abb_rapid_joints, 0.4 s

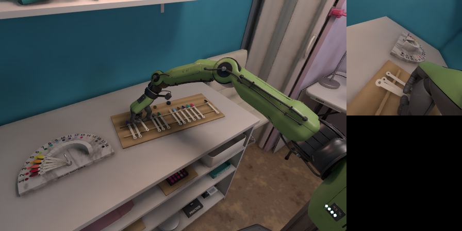R joints -50 116 52 45 109, 501 -620 40, 1 2 -100, 99 16 1, 0, tips 17 35 106, 19 55 107, 6 43 70, -10 40 62. Torso joints 558. Base. Camera 592 72 659, -26 -73 -64, -95 30 4
MoveAbsJ [-49.6,115.7,51.7,45.5,109.5], vmax, fine, tool0;
g_MoveTo 0.0;
Set_thumb [17.4,34.8,106.0];
Set_index [18.7,55.2,107.5];
Set_middle [6.5,43.2,70.4];
Set_ring [-9.9,40.5,62.3];
Set_torso [557.7];
Set_base [0.0,0.0,0.0];

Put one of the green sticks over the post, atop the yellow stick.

MoveAbsJ [-50.0,119.4,50.4,55.5,98.4], vmax, fine, tool0;
Set_thumb [17.5,35.5,105.2];
Set_index [18.5,54.5,106.8];
Set_middle [6.4,43.2,70.8];
Set_ring [-9.9,40.5,62.8];
Set_base [0.1,0.0,0.0];
